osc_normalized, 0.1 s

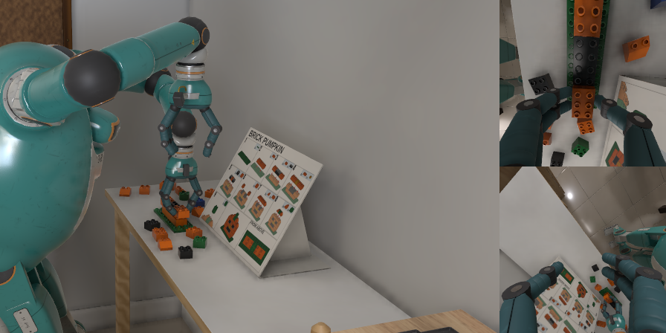R 338 -307 326, 1 1 -100, -92 39 -1, 56, tips 0 -37 146, 12 36 147, -12 36 147. L 366 107 56, -1 0 -100, 97 23 -1, 29, tips 0 24 146, 12 -22 147, -12 -22 147. Base. Camera 162 -1742 681, 20 94 -26, 98 -20 4

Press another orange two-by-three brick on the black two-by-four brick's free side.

[0.000, 0.000, 0.000, 0.000, 0.000, 0.000, 0.11, 0.000, 0.000, 0.000, 0.000, 0.000, 0.000, 0.000, 0.000, 0.000, 0.000, 0.003, -0.014, 0.000, 0.000, 0.000, 0.59, 0.000, 0.000, 0.000, 0.000, 0.000, 0.000, 0.000, 0.000, 0.000, 0.000, 0.000, 0.000]
